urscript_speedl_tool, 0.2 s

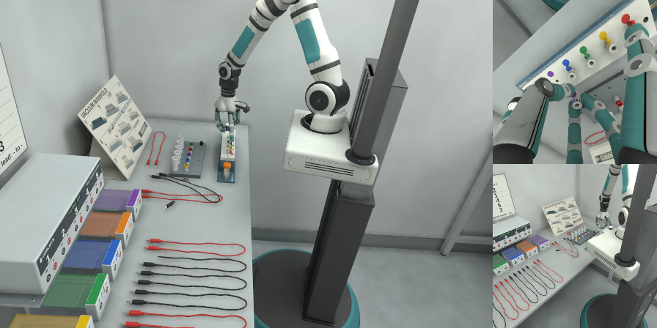R -25 709 1394, -1 100 -1, -100 -1 -1, 13, tips 0 -14 145, 94 -30 143, 9 12 146, -9 11 146, -98 -32 141. Base. Camera 843, 5 53 84, 100 -9 0

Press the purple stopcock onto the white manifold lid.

speedl(in_tool([-0.098, -0.075, 0.053, 0.00, 0.00, 0.00]), a=5)
rq_move(254)
set_thumb([0.000, 0.000, 0.000])
set_index([-0.008, 0.000, 0.002])
set_middle([0.000, 0.000, 0.000])
set_ring([0.000, 0.000, 0.000])
set_little([0.011, 0.002, 0.008])
set_base([0.000, 0.000, 0.00])
